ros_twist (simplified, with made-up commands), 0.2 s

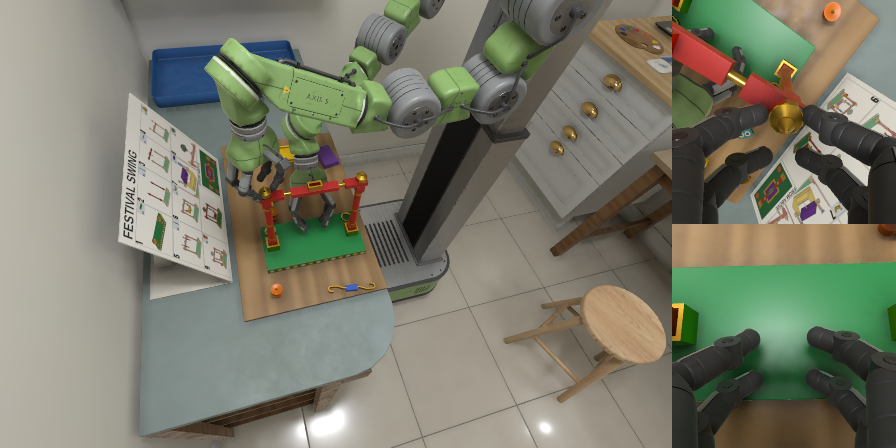R 450 195 56, 1 56 -83, 100 0 0, 34, tips 18 -25 146, 18 25 147, -18 25 146, -18 -25 146. L 571 213 257, 0 0 -100, 85 53 0, 23, tips 18 20 145, 18 -19 145, -18 -16 144, -18 17 144. Base. Camera 579 673 813, -21 -51 -84, -96 27 8

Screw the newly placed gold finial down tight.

right_twist: {linear: {x: 0.000, y: 0.000, z: 0.000}, angular: {x: 0.00, y: 0.00, z: 0.00}}
right_gripper: {position: 0.034}
right_thumb: {thumb_x: 0.000, thumb_y: 0.000, thumb_z: 0.000}
right_index: {index_x: 0.000, index_y: 0.000, index_z: 0.000}
right_middle: {middle_x: 0.000, middle_y: 0.000, middle_z: 0.000}
right_ring: {ring_x: 0.000, ring_y: 0.000, ring_z: 0.000}
left_twist: {linear: {x: 0.002, y: 0.000, z: 0.011}, angular: {x: 0.00, y: 0.02, z: 0.08}}
left_gripper: {position: 0.032}
left_thumb: {thumb_x: 0.000, thumb_y: 0.054, thumb_z: 0.018}
left_index: {index_x: 0.000, index_y: -0.064, index_z: 0.024}
left_middle: {middle_x: 0.000, middle_y: -0.078, middle_z: 0.027}
left_ring: {ring_x: 0.000, ring_y: 0.071, ring_z: 0.023}
cmd_vel: {linear: {x: 0.000, y: 0.000}, angular: {z: 0.00}}
